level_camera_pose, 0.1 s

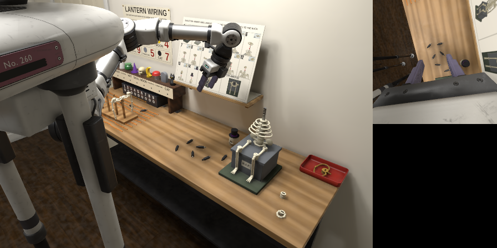R 68 376 948, -35 90 25, 70 8 71, 56. Base. Camera 1482, -1 50 87, 100 2 0
R517594487465590525570508571056 B500500500

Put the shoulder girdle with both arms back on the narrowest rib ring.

R507597494470592526578507562031
